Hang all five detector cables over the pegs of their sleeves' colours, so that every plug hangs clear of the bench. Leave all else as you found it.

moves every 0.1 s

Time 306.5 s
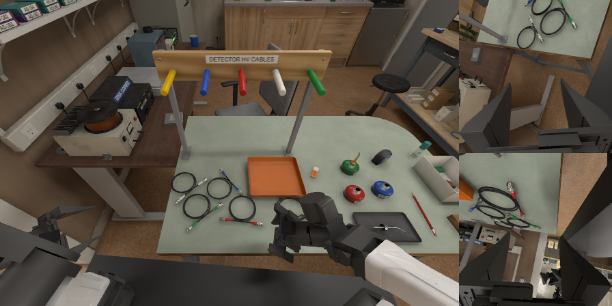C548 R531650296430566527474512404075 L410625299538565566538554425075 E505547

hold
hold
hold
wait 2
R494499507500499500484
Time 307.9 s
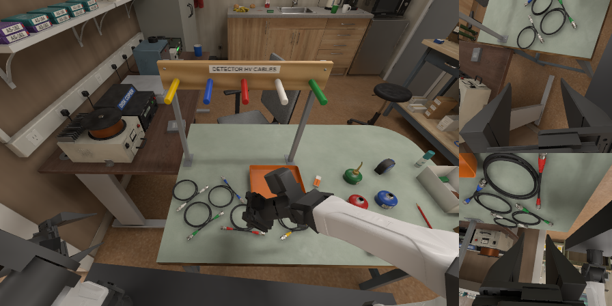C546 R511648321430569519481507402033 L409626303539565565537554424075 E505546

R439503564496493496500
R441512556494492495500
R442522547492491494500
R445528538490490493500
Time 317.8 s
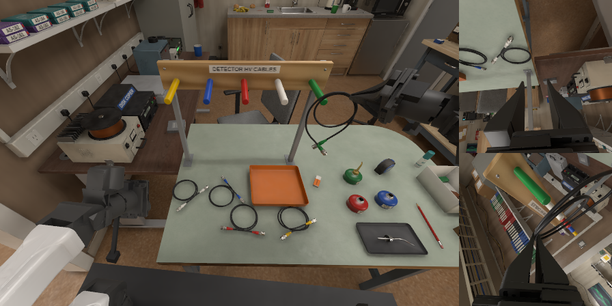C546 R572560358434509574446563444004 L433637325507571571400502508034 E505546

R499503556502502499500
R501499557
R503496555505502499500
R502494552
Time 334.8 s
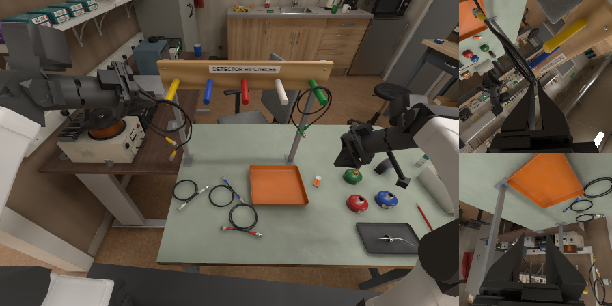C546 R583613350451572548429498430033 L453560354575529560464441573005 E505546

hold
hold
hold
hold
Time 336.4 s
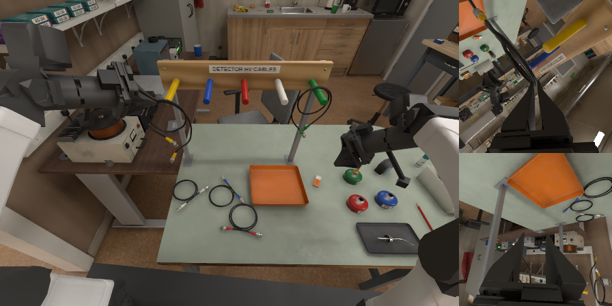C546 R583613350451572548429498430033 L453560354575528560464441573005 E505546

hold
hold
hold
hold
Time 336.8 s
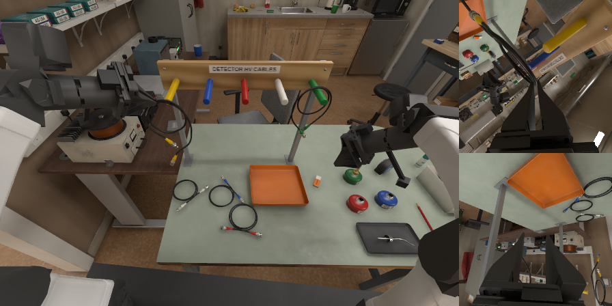C546 R583613350451572548429498430033 L453560354575528560464441573005 E505546

hold
hold
hold
hold
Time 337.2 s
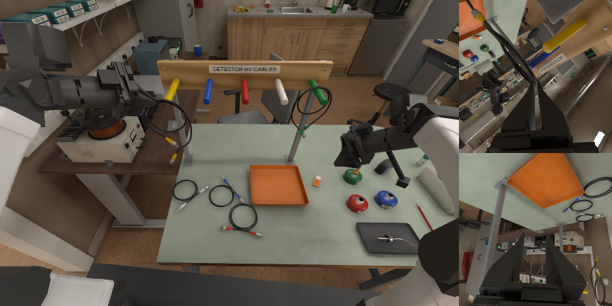C546 R583613350451572548429498430033 L453560354575528560464441573005 E505546

hold
hold
hold
hold
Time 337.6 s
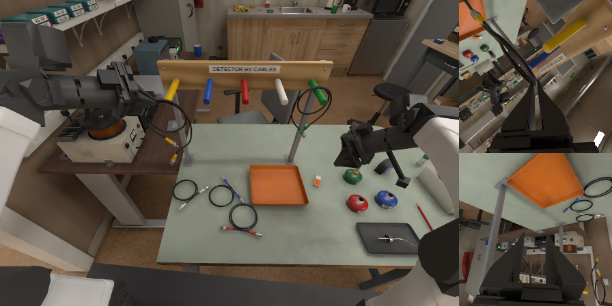C546 R583613350451572548429498430033 L453560354575528560464441573005 E505546

hold
hold
hold
hold
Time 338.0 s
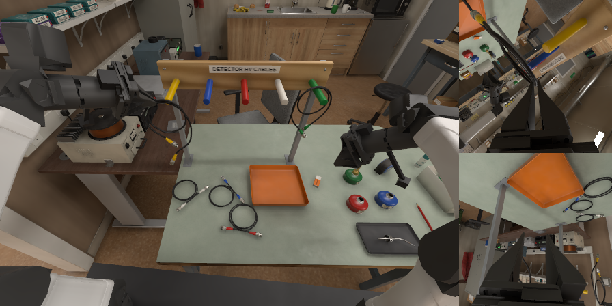C546 R583613350451572548429498430033 L453560354575528560464441573005 E505546

hold
hold
hold
hold
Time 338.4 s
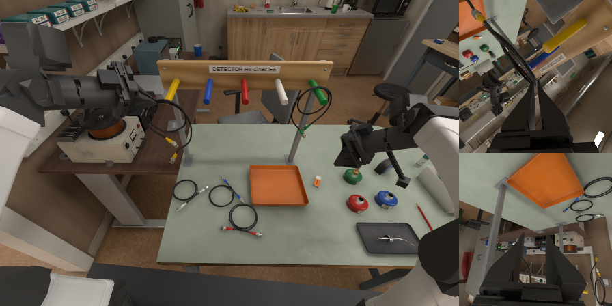C546 R583613350451572548429498430033 L453560354575528560464441573005 E505546

hold
hold
hold
hold
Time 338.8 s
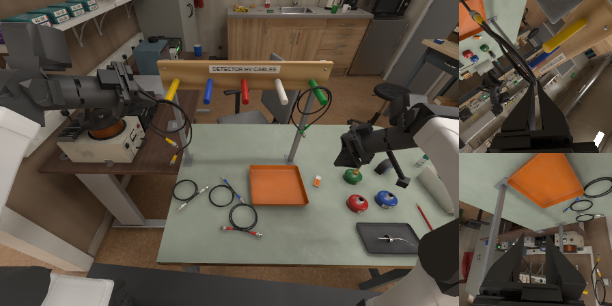C546 R583613350451572548429498430033 L453560354575528560464441573005 E505546

hold
hold
hold
hold
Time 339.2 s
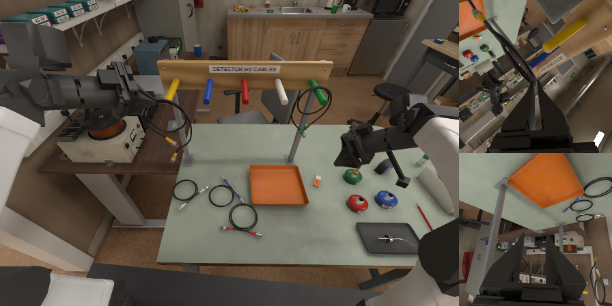C546 R583613350451572548429498430033 L453560354575528560464441573005 E505546

hold
hold
hold
hold
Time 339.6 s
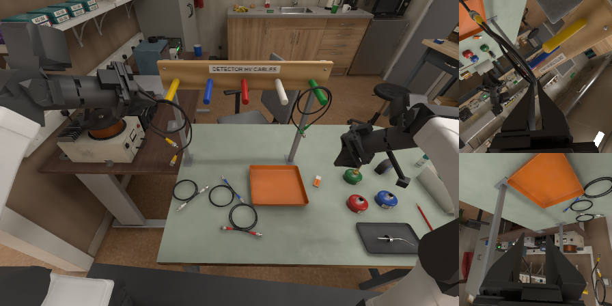C546 R583613350451572548429498430033 L453560354575528560464441573005 E505546

hold
hold
hold
hold
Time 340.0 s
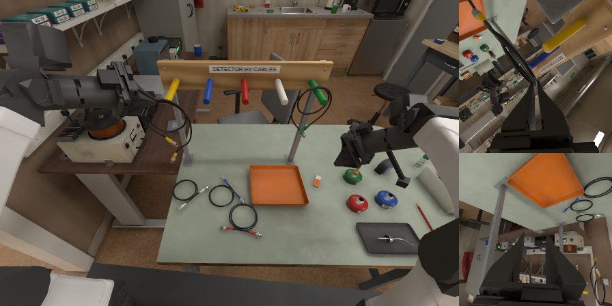C546 R583613350451572548429498430033 L453560354575528560464441573005 E505546

hold
L499490508505501500500
L499488515508501500500
L500486526509500500500
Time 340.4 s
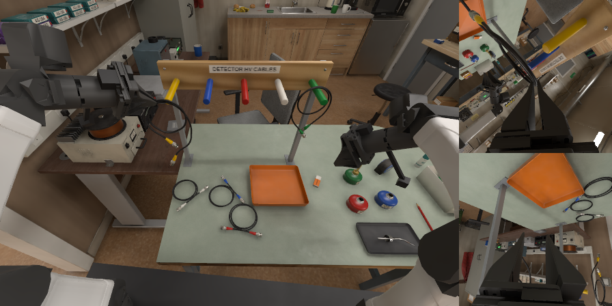C546 R583613350451572548429498430033 L453561355575528560464441573005 E505546

L500484536511500500500
L499483545
L498484550511500500500
L497487553
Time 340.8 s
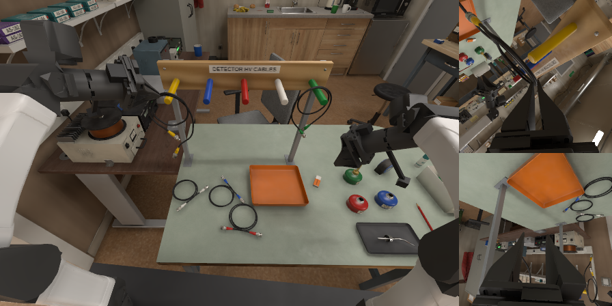C546 R583613350451572548429498430033 L453560364575526560464439571005 E505546

L497490553509501499500
L496492552509501499500
L495492550510501500500
L494492544512501500500
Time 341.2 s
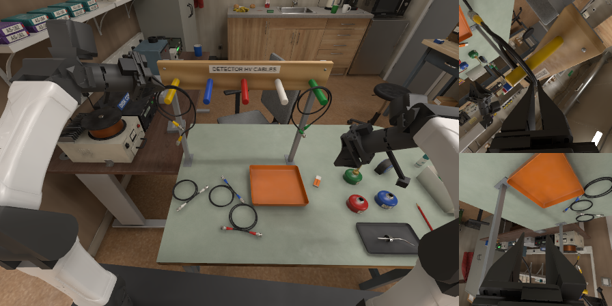C546 R583613350451572548429498430033 L453562377575525561464438570005 E505546

L494494536
L494500526
L494506517509501500500
L495514509506501500500
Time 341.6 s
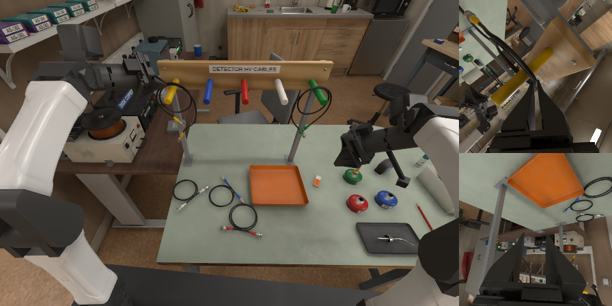C546 R583613350451572548429498430033 L452564384576522562464435567005 E505546

L495521504501500500500
L495514499
hold
hold
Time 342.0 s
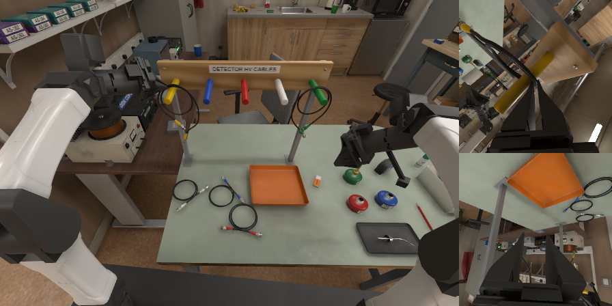C546 R583613350451572548429498430033 L452566384576519562465433565005 E505546

hold
hold
hold
hold
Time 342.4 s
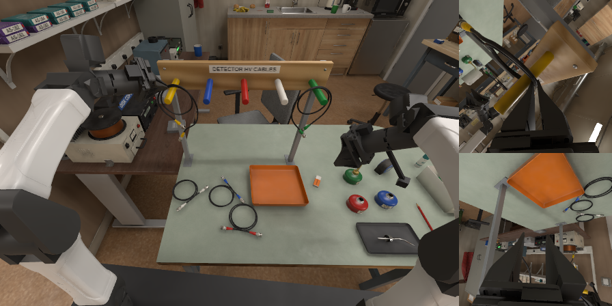C546 R583613350451572548429498430033 L452566384576519562465432565005 E505546

hold
hold
hold
hold
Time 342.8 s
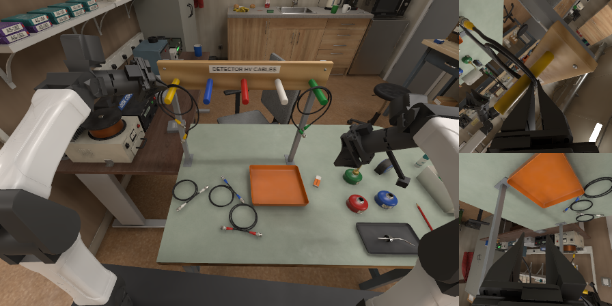C546 R583613350451572548429498430033 L452566384576519562465432565005 E505546

hold
hold
hold
hold
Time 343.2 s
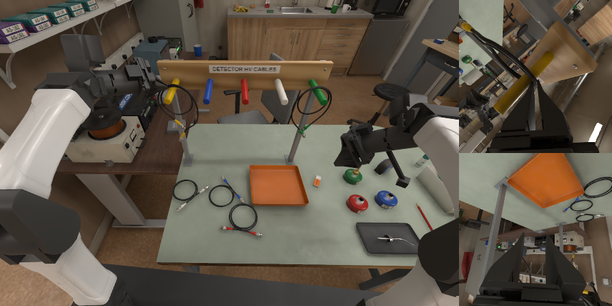C546 R583613350451572548429498430033 L452566384576519562465432565005 E505546

hold
hold
hold
hold
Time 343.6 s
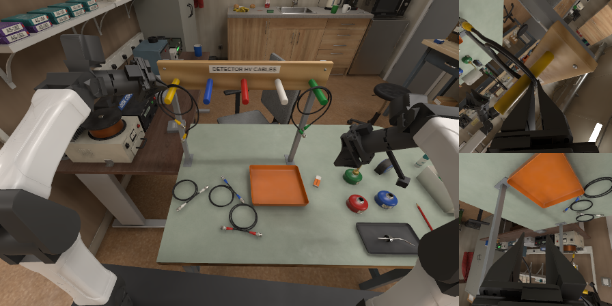C546 R583613350451572548429498430033 L452566384576519562465432565005 E505546

hold
hold
hold
L493515499495499501525
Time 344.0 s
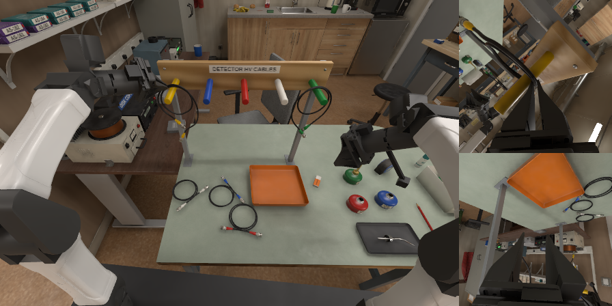C546 R583613350451572548429498430033 L452566384576519562465432565008 E505546

L490515497
L489514494
L492513489
L492506482494500500500
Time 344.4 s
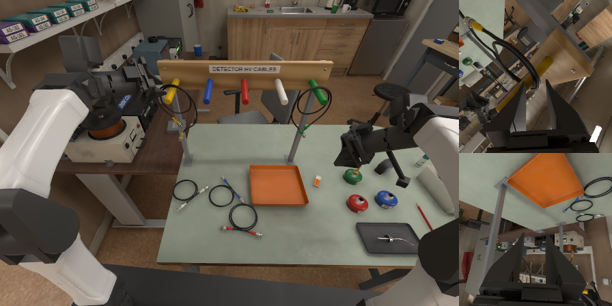C546 R583613350451572548429498430033 L449567384575521563464433565030 E505546

L493499473495500500500
L495495459496500500500
L499495446496501500497
L505503437494501499497
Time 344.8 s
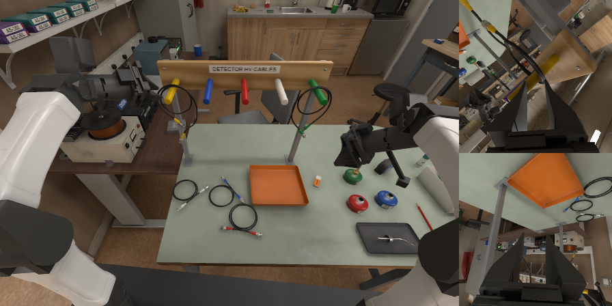C546 R583613350451572548429498430033 L448567377574523563464436567027 E505546

L513516436491501498500
L522536444485501498500
L532556454479500497500
L540572465473499497500
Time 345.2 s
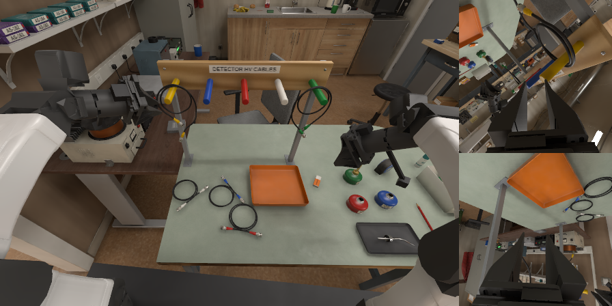C546 R583613350451572548429498430033 L453573362576527559464441573027 E505546

L545583472470497498500
L544584477470495499500
L543580479472493501500
L541574481475491503500
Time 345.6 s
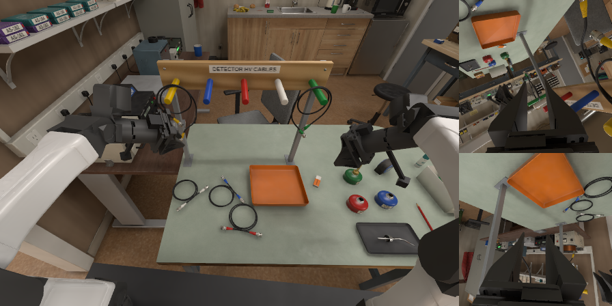C546 R583613350451572548429498430033 L466597354577543548465465587027 E505546

L541571482477491504500
L541573483478490505500
L541578484478489506500
L542583485478489508500
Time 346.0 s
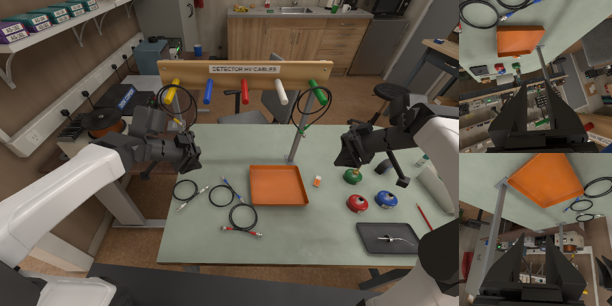C546 R583613350451572548429498430033 L479614348573554541464481591027 E505546

L544587485479488509500
L543585485481488511500
L541582485483487511500
L538576488486487511500
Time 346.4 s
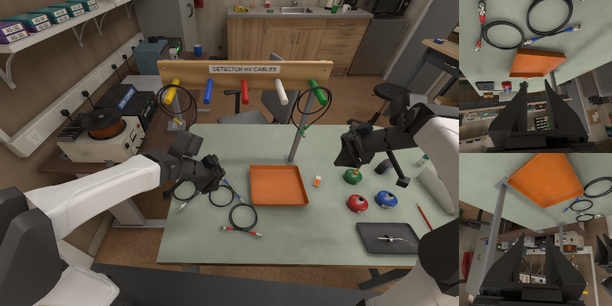C546 R583613350451572548429498430033 L491636341565568532460495592027 E505546

L534570491488486511500
L528561494491487510500
L522550496493488508500
L514535499
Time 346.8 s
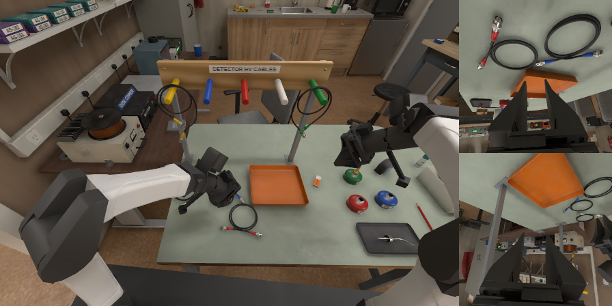C546 R583613350451572548429498430033 L499653338556578529454500589027 E505546

hold
hold
hold
L511507510504496497500
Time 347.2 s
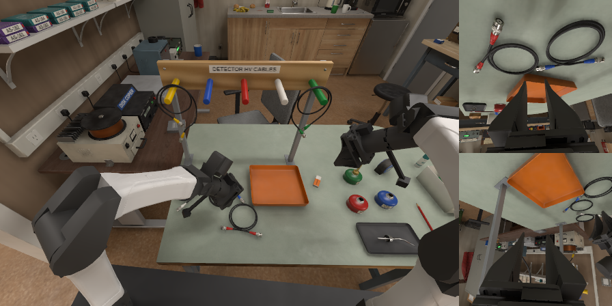C546 R583613350451572548429498430033 L500655338554578531450500587027 E505546

L520512516505497495500
L531522521506497494500
L538533522506497495500
L539539519505498496500
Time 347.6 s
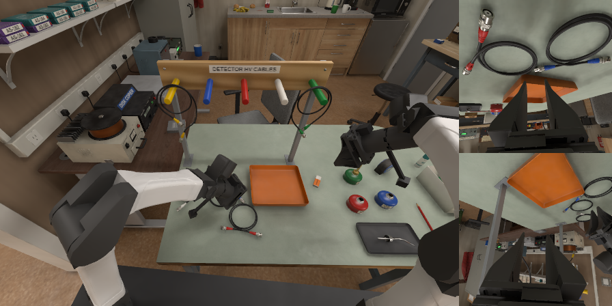C546 R583613350451572548429498430033 L505661341555576534449499586027 E505546

L537539517504499496500
L530533515504499497500
L521527513503499497500
L513522510502499498500
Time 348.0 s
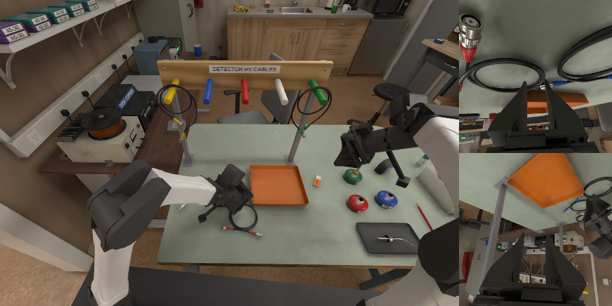C546 R583613350451572548429498430033 L511672343555576534449499586027 E505546

L508518507501499499500
L505516504500499500500
L501519501
L500519500498499502500
